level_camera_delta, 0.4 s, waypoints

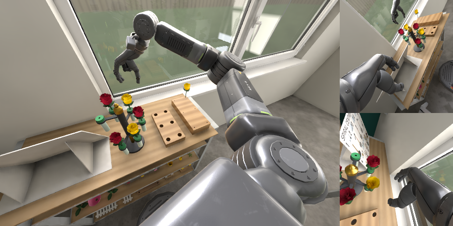R -180 267 455, 0 100 -2, -99 0 17, 62, tips 15 8 124, 24 85 125, 6 85 125, -10 40 66, -22 39 59. L -428 187 10, 0 100 0, -17 0 -99, 46, tips 15 -16 124, 24 -77 125, 6 -78 125, -10 -40 66, -21 -39 59. Base. Head -35 47. Camera 589, 0 73 69, 100 0 0

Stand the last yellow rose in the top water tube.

R606539599500511500501t500500500i500500500m500500500r500500500l500500499 L500500500500500500501t500500500i500500500m500500500r500500500l500500500 B500500500
